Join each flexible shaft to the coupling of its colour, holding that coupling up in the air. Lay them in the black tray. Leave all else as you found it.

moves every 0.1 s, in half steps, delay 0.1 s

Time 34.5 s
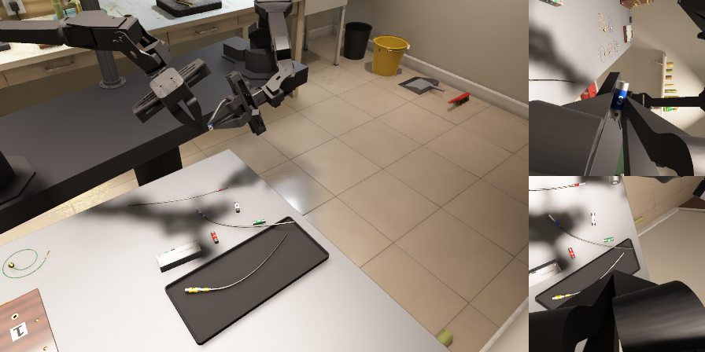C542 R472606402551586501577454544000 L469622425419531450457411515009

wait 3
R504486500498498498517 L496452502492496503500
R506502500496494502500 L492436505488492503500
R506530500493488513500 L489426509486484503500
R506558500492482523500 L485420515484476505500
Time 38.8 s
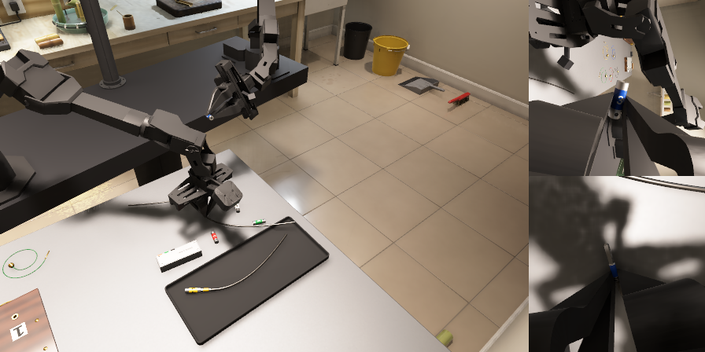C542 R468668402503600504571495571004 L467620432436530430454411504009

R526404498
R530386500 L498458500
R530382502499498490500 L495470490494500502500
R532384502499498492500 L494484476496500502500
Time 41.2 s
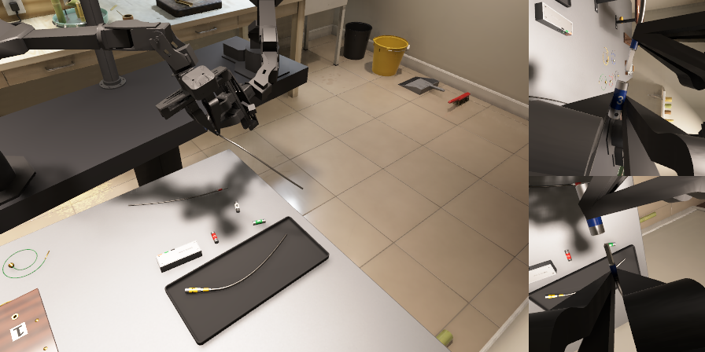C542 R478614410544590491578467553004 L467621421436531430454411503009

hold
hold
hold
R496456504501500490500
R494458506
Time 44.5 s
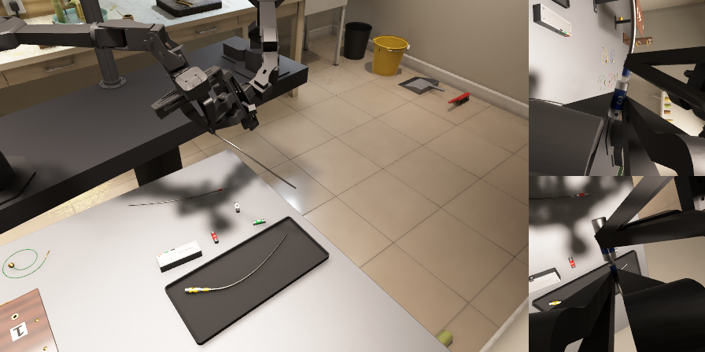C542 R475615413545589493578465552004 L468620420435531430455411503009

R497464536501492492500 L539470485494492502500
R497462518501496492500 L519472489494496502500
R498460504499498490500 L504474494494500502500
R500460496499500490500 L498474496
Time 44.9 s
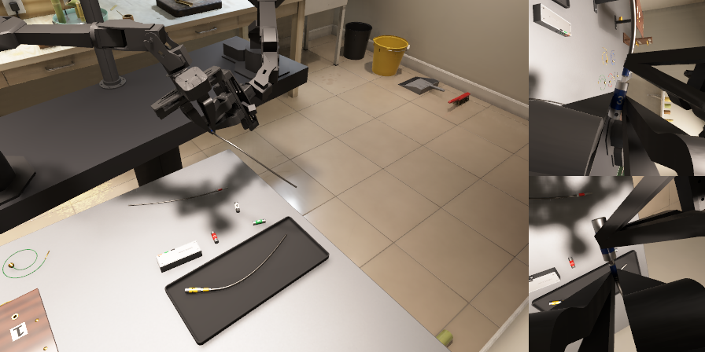C542 R475615413545589493578465552004 L468620420435530430455411503009

R499458492 L494474498496502502500
R499458492499502490500 L492476499
hold
R498460496 L496474496
R498460500499500492500 L500474496494500502500
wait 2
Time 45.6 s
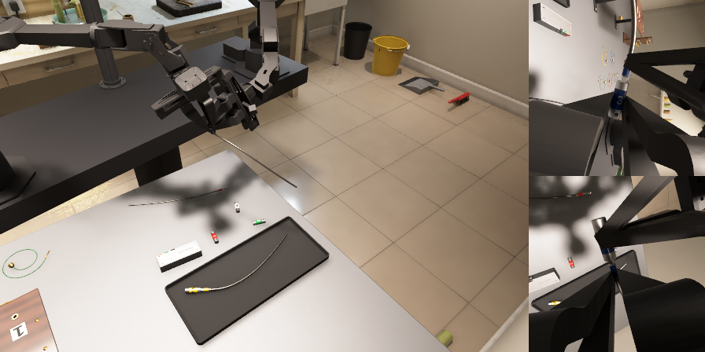C542 R476615412545589493578464551004 L468620420435530430455411503009

hold
hold
hold
hold
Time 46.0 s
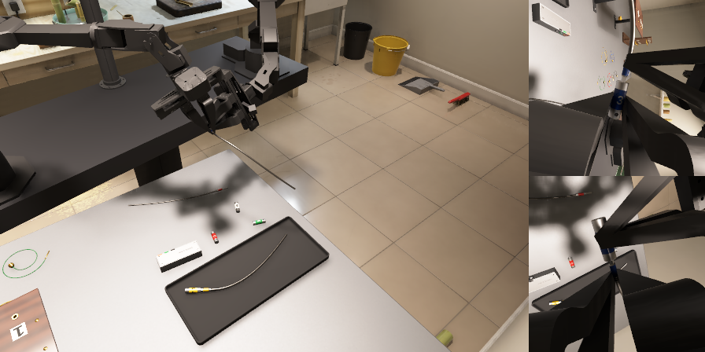C542 R475615412545589493578465551003 L468620420435530430455411503009

hold
hold
L502476496496500500515
hold
hold
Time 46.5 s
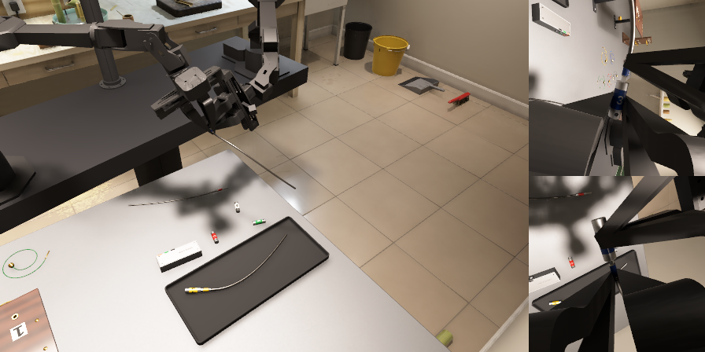C542 R475615412545589493578465551003 L468620420435530430455411503014

hold
L502470498
L507458508492500503500
L512444523490500503500
L519440547486504497500
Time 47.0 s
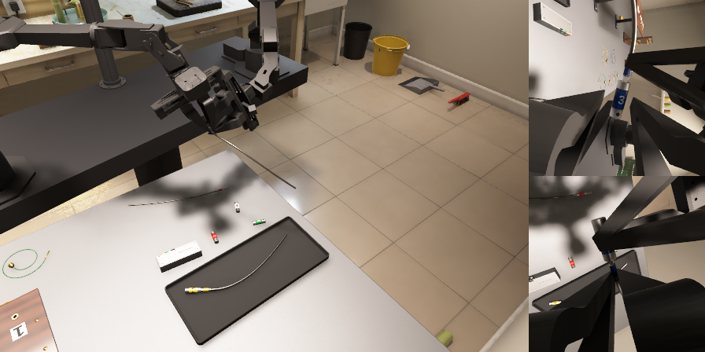C542 R475615412545589493578465551003 L468620420435531431455411503024

R502462498499498492500 L524432560479510487500
R511470485493492492500 L514436557468520472500
R524478468483482493500 L497448542459530459493
R538484437470468496500 L480474528456538449500
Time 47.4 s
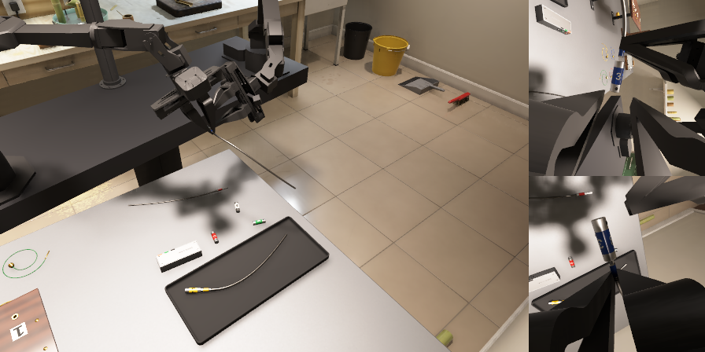C542 R475615412545589493577465553003 L470618428433531432449415511024

R548492410456456499500 L471496518456542445500
R550490388446446500500 L467500510454544443500
R551486378442442502500 L466500504452546443500
R549486374438440504500 L468502502450548443500
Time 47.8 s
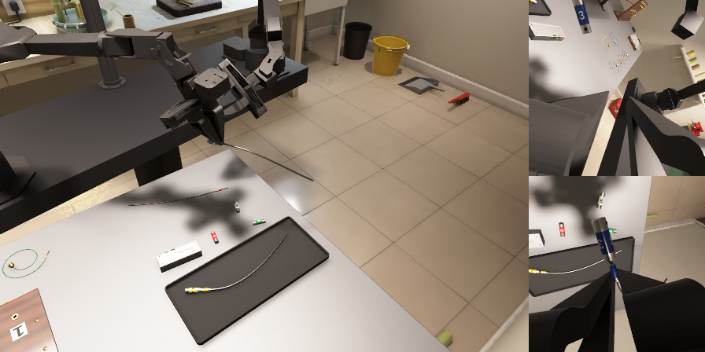C542 R481616401546587486561480576003 L468620432429537440432440542017

R545486372438442508500 L470498500450548443500
R537490371439444512500 L474498498448550444500
R529492370439446516500 L474498498448550446500
R523502370441448520500 L476500498448552446500
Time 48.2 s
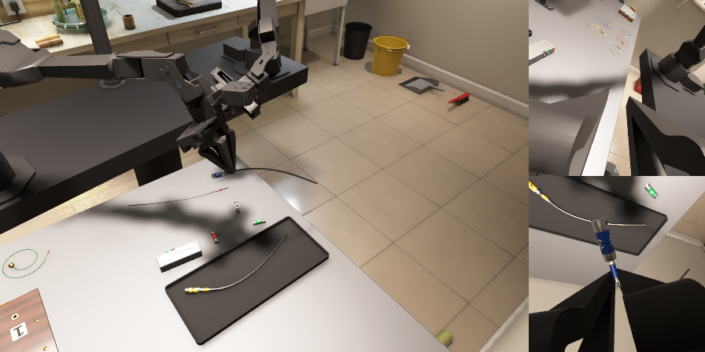C542 R488618381548584473529514595003 L463623433428546448435478572017

R519512378445454522500 L480500497450552445500
R513534399460466523500 L482502497450552447500
R507552423475478520500 L484502497450554447500
R496568442489490515500 L486502497450556447500
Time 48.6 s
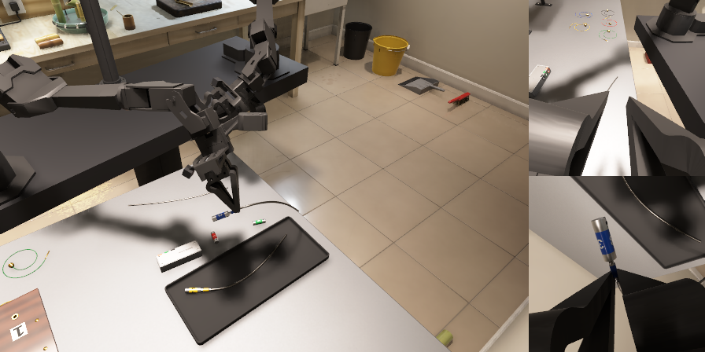C542 R491624362544581462497544590003 L460626433429555456459519589017

R486572451497498508500 L488502495450556449500
R478554449498502500500 L490502495452558449500
R472540446496504494500 L491502493452558449500
R470546448495504492500 L495502492454558449500
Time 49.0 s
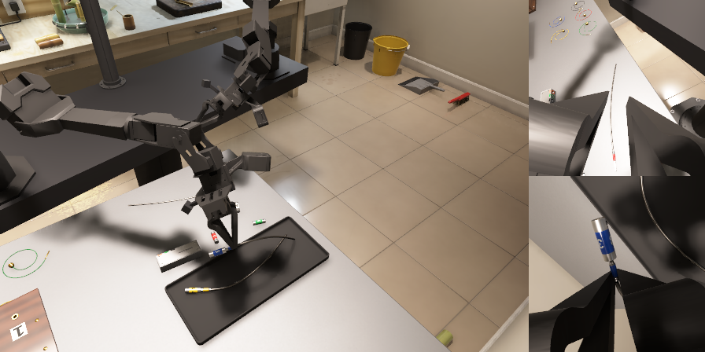C542 R489639354538584461489546588003 L459630433433564462499550587017

R475550456497502492500 L497504490454560451500
R484550467498500494500 L499504490456560451500
R490542477 L501504490456562451500
R497536484 L501500490458562451500
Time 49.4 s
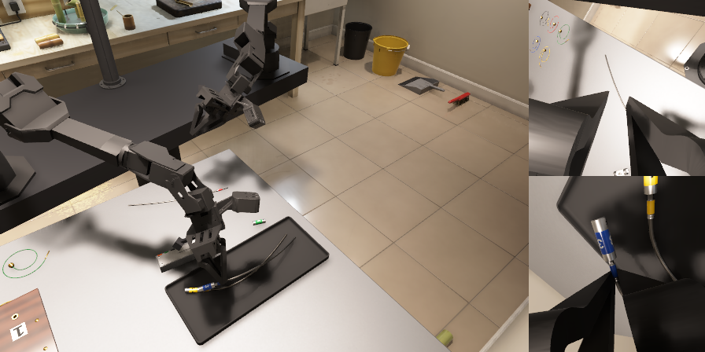C542 R484655347537584460490546588003 L459634432441574467542563565017

R499534490 L503500488458564451500
R502522494 L505500488460564451500
R504510494 L507500485462566451500
L509500483464566450500
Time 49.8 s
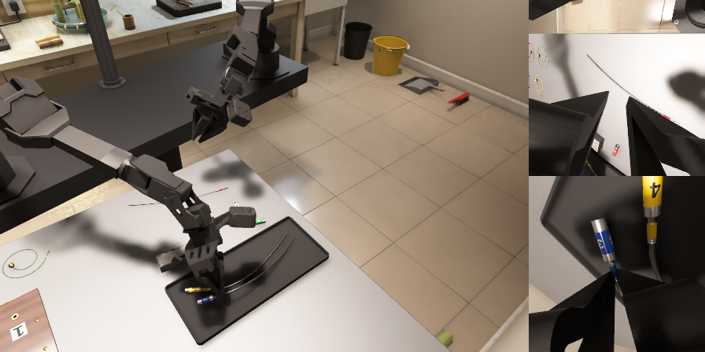C542 R483662345537584460490547588003 L460637431451582470577557529017

L511500481466566450500
L513500481468566450500
L515498481470568450500
L517498481472568450500
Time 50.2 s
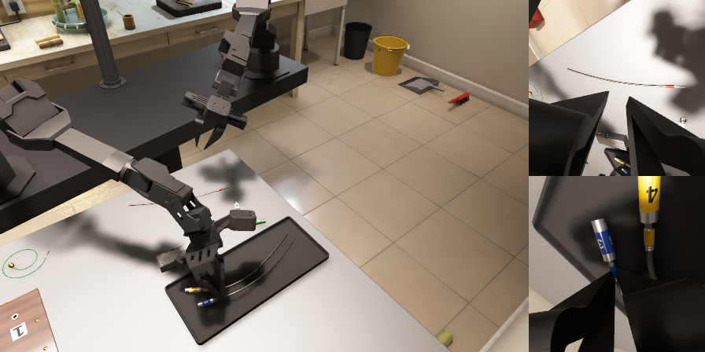C542 R483664345537584460490547588003 L462640429464589471593533487017

L517498481472568450500
L517500481474568450500
L517498479476568450500
L516500477480566449500
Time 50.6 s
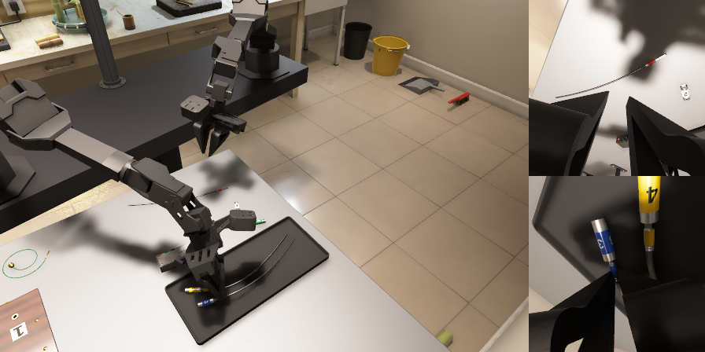C542 R483664345537584460490547588003 L465644427479593470585502447017

L516502477482564449500
L517516479484560451500
L513528481489554457500
L507536483490536471500
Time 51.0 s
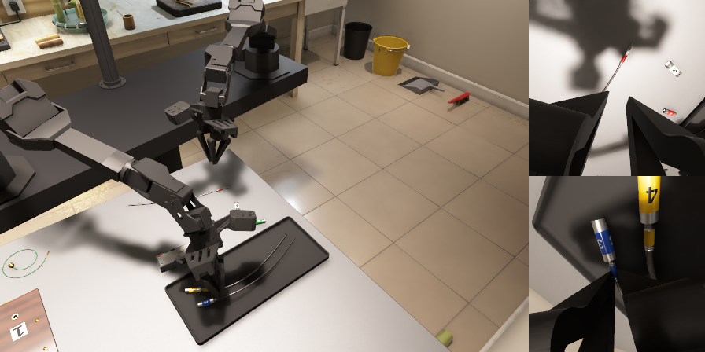C542 R483664345537584460490547588003 L469648425494594468556476420017

L501542490
R504484496498502496500 L500532494496508494500
L498522496
L498508496
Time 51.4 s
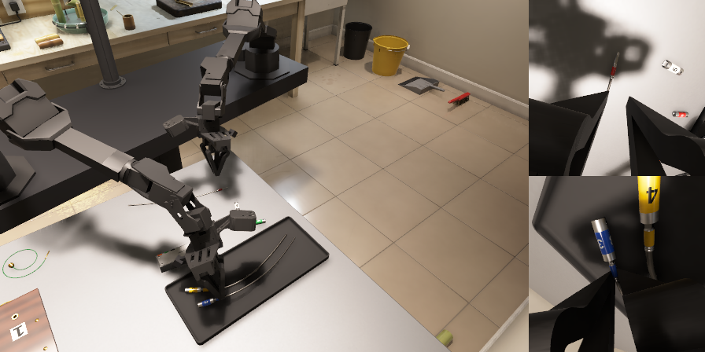C542 R483664345537584460490547588003 L470656423500594465539468414017

hold
R506484498
hold
R506484498498500496510
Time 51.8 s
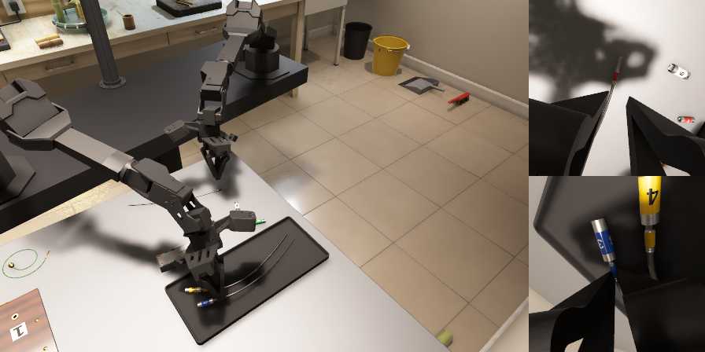C542 R483664345537584460491547588003 L470658423500594466538468413017

R506484498498500496509 L498492496496500500500
R506478498 L498496496
R506452502498500494500 L500506494
R506422506497498492500 L501514490496498500500
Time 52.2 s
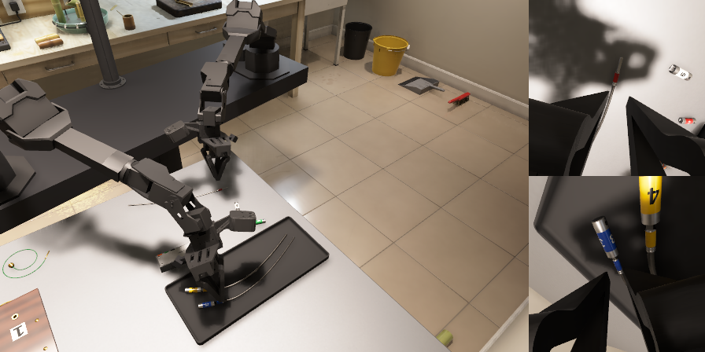C542 R483664345537584459491547588012 L470659423500594466538468413017

R505392512 L501518486494498502500
R503362518499502488500 L501516482
R502356528509516483500 L501510480
R499368538523532480509 L501506482
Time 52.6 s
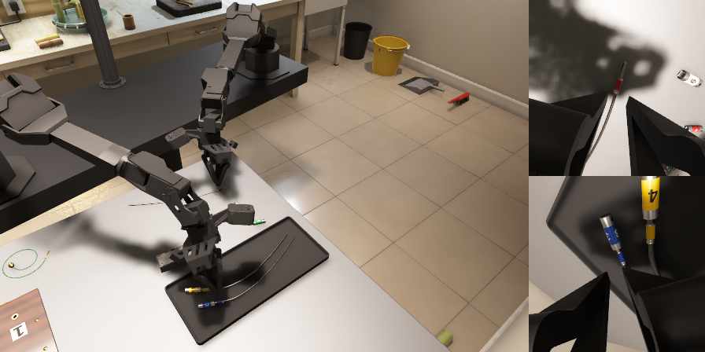C542 R482658346537584460490546588012 L470664423500594465538468414017

R495406548537548481500 L501496482
R498436554543554485500 L501490484
R500456558547560487500
R500466562547560489500
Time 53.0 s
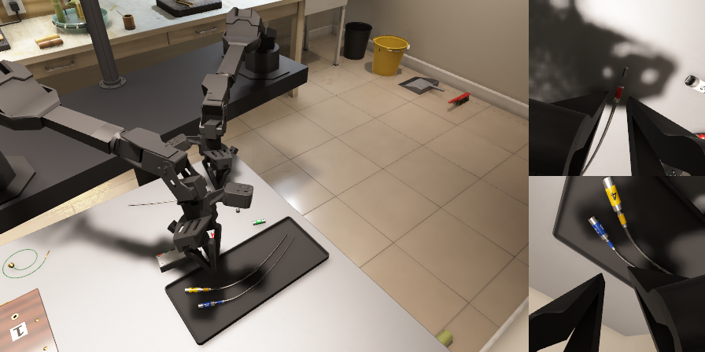C542 R480649353532589467515529594021 L470667422500594465539468414017

R499478566550562492500
R497486568550564496500
R497484572550564500500
R497482574550564502500
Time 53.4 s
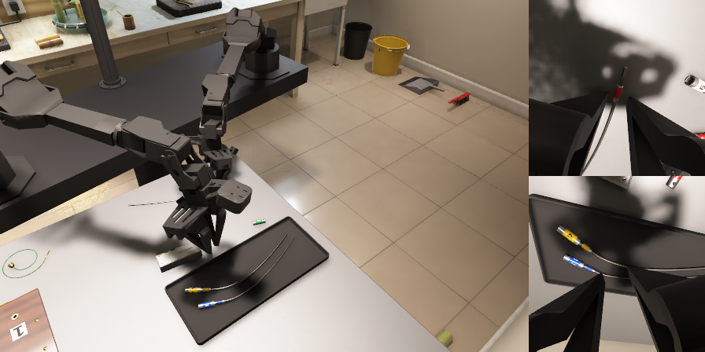C542 R478648363526595483550502587021 L470667422500594465539468414017

R497482576549562507500
R497484576547558509500
R499494570541552511500
R498506562535544510500
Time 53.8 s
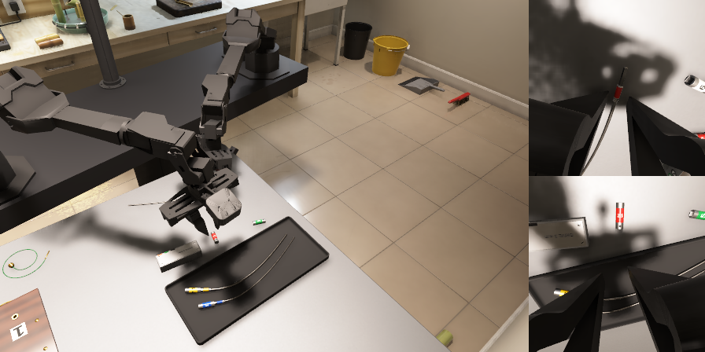C542 R476649375518598502579484559021 L470667422500594465539468414017

R499522542525528506500
R502532524514516503500
R501536510
R500524502
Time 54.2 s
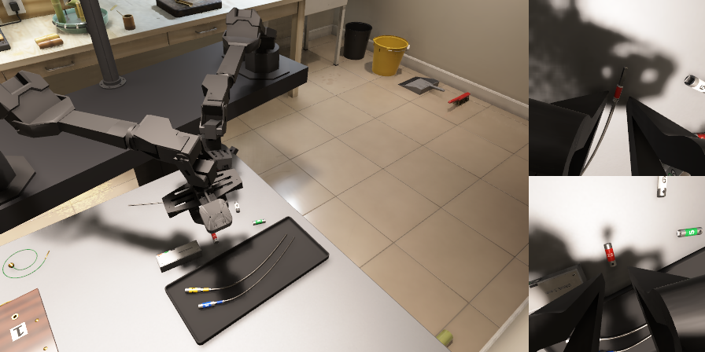C542 R476653383514598515590481540021 L470667422500594465539468414017

R502508500500502498500
hold
hold
hold
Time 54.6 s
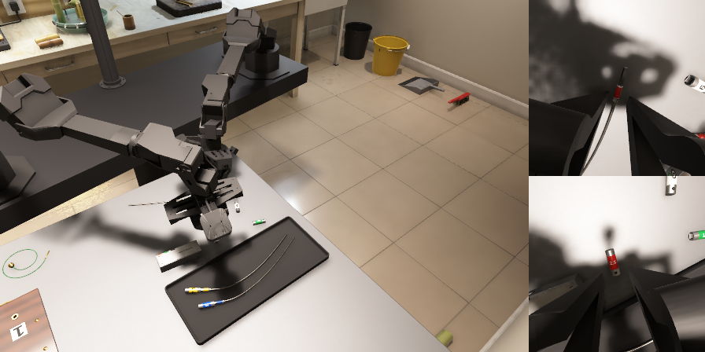C542 R475657383513598515590482538021 L470667422500594465539468414017

R504494500
R504498500
R504508500
R502518498498498498500
R504528500
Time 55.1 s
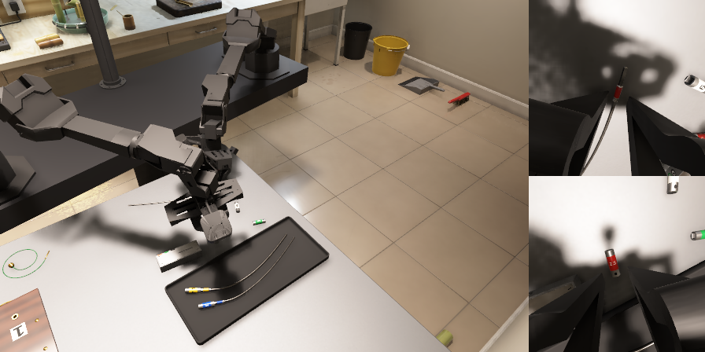C542 R476659383513598515591482538021 L470667422500594465539468414017

R506530500
R506526502
R504520504
R504512504
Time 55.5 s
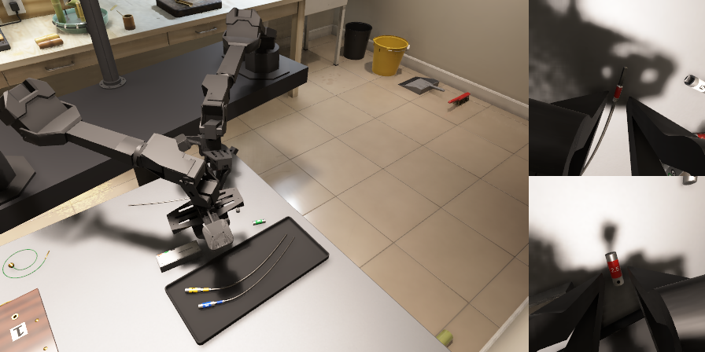C542 R476665383513598515590482539021 L470667422500594465539468414017

R504506504
hold
hold
R504494502
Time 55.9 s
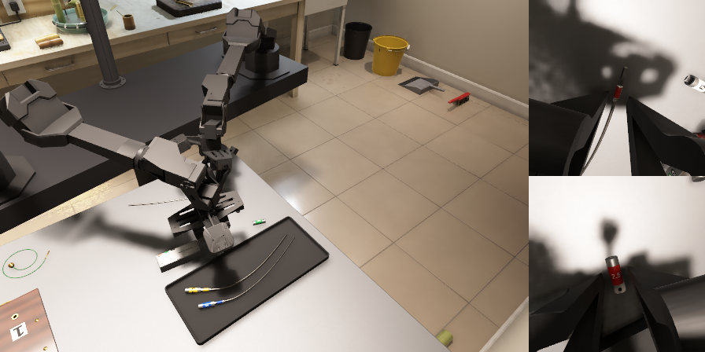C542 R476667384513598515590482539022 L470667422500594465539468414017

hold
R504494502500500496490 L501488490494500500491
hold
hold
hold
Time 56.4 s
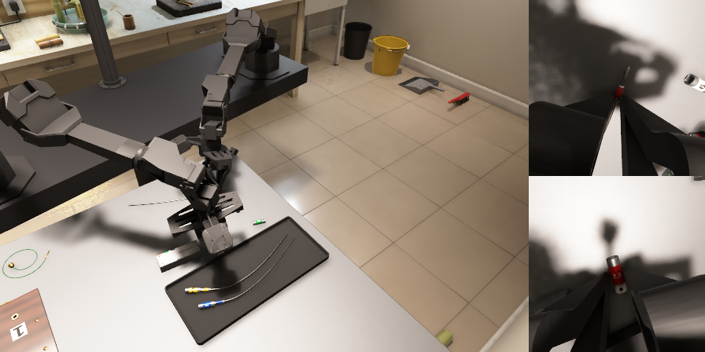C542 R475667383513598515591482538013 L470667421500593464539467414006

hold
L502484494
R506492504498498496487 L502482494496500500493
hold
hold
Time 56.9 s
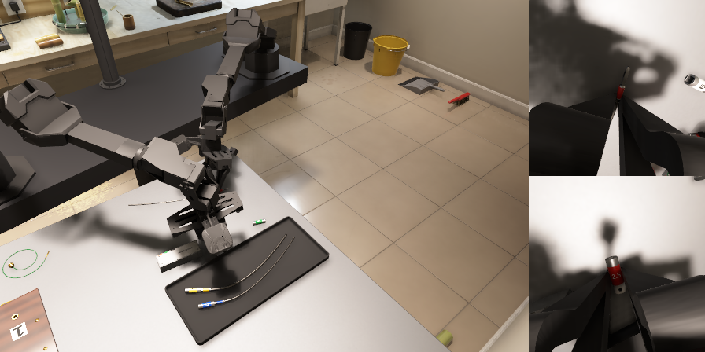C542 R475667383513598515591482538009 L470667421500593464539467414003

R506492504500498498500
hold
hold
R512456499497498492500 L499446488492500503500
R516422497497500488500 L497410480488500503500
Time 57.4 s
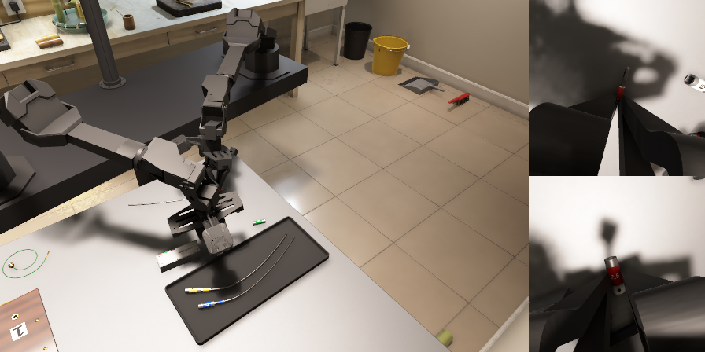C542 R476667383513598515591482538009 L470667421500593464539467414003

R516390497 L491380481486500503500
R516358499497498486500 L484352479482500503500
R513340507503490482500 L472334480480500505500
R507338518513480479500 L461324481476500506500
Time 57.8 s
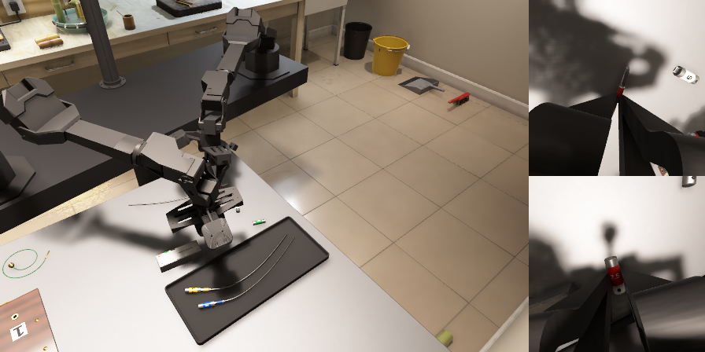C542 R475662383513598515590482539009 L470661421500593464539467414003

R504338530522468476500 L449320482471500508500
R499336538528460472500 L438320480465502509500
R495332544534452466500 L435322483461504511500
R489328549535446457500 L435326487459506511500
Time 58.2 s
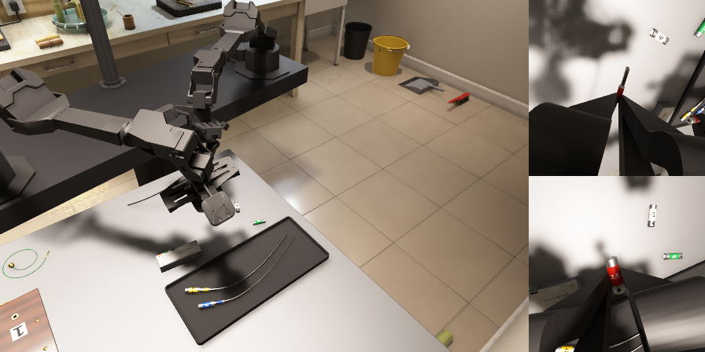C542 R475645388516595528582472550009 L464644419498590456540461417003

R484326551537442453500 L443322488457512511500
R478328552536442449500 L451322491455524509500
R474334550534444447500 L451338487450542504500
R469344546530448448500 L447356486446556498500
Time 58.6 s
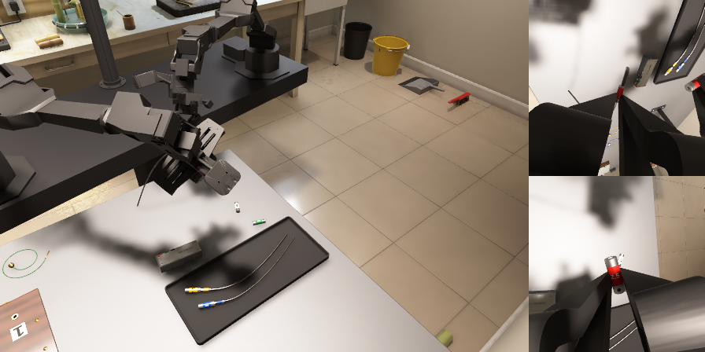C542 R472626396519582554556446563009 L454625417491581441536448423003

R469358540524456450500 L447376486441562490500
R468374532519466455500 L453390487439558486500
R464404527514476467500 L467398488439550486500
R462432523509484481500 L483406489443538486500
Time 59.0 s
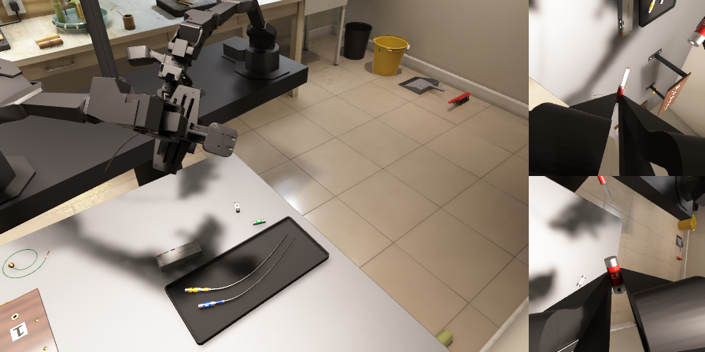C542 R468610403520567571523426563009 L445613414472564429505427432003

R465452519 L505414488453524489500
R471460516502494494500 L523420488466512494500
L529416490474506502500
L527408492478502506500
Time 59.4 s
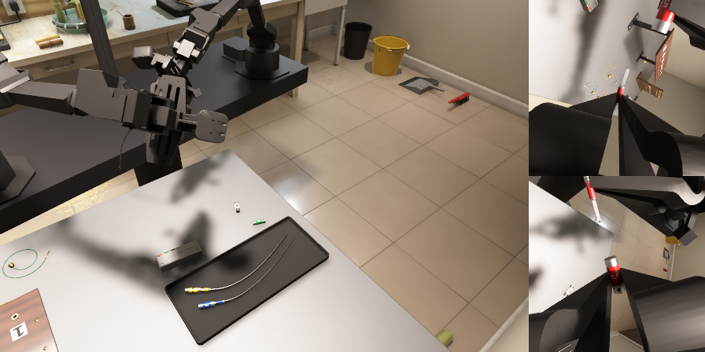C542 R463606405518563576516422561009 L443609412463550422485414451003

L520412497
hold
hold
hold
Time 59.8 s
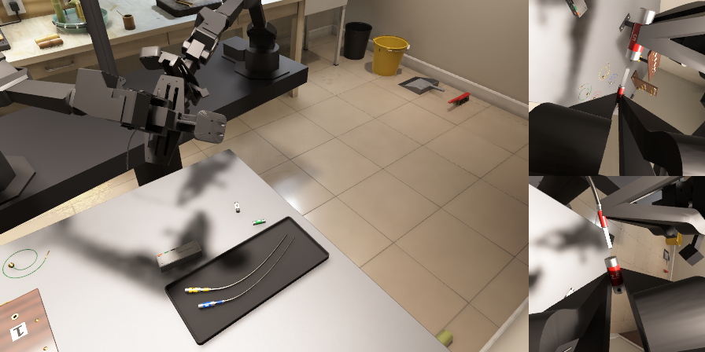C542 R463606406517563576516422561009 L446607410462548421485412455003

L502420504
hold
hold
hold
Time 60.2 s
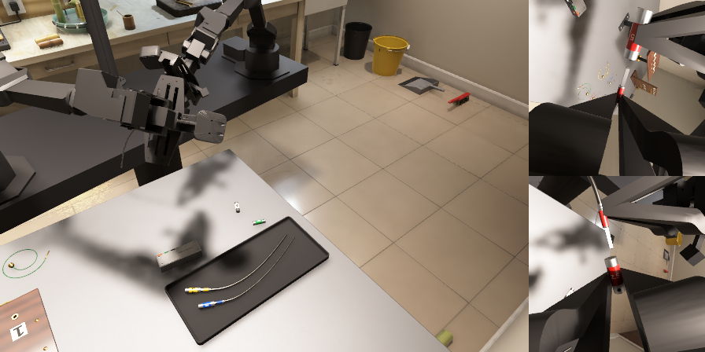C542 R463606406517563576516422561009 L446606410462547421485412455003

hold
hold
hold
hold
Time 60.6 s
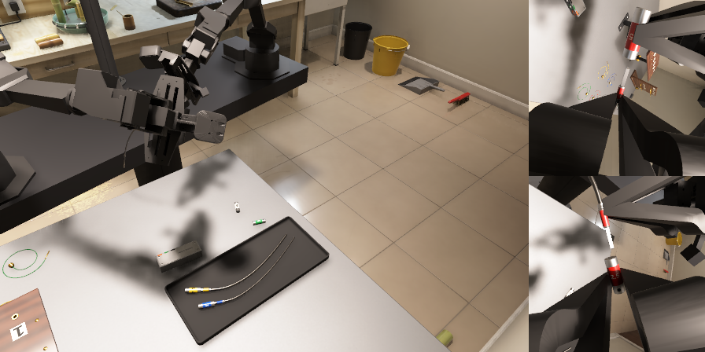C542 R463606406517563576516422561009 L446606410462547420485412455003

hold
hold
hold
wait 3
R494454506487500493500
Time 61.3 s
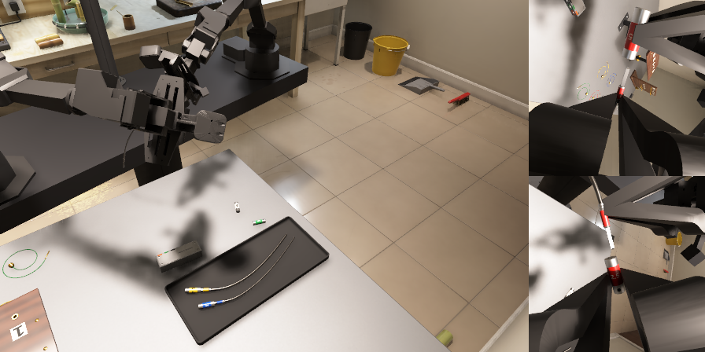C542 R463606406517563576516422561009 L446606410462547420485412455003

R495450508476502496500
R495446510470502498500
R495444512472500496500
R493448511479500493500
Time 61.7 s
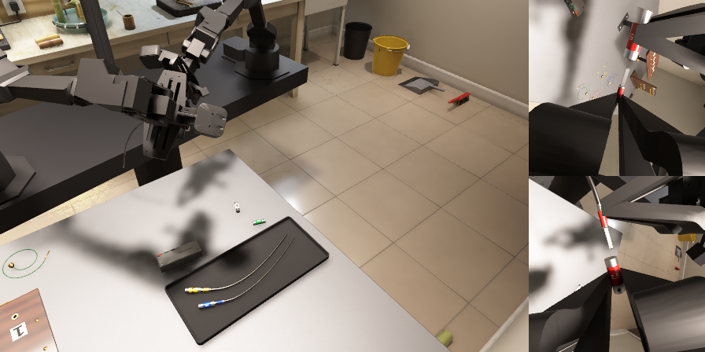C542 R463606406516571569520429568009 L446606410462547420485412455003

hold
hold
hold
R498474502496500494500
